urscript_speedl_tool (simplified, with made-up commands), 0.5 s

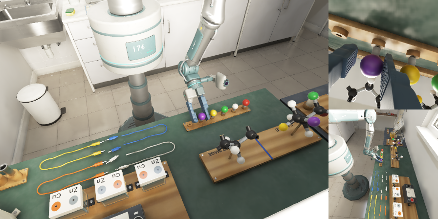R 161 643 539, 28 53 -80, 94 1 34, 44. Base. Camera 683, -3 73 68, 100 4 0

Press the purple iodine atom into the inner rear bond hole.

speedl(in_tool([0.000, 0.000, 0.000, 0.00, 0.00, 0.00]), a=5)
rq_move(255)
set_base([0.000, 0.000, 0.000])
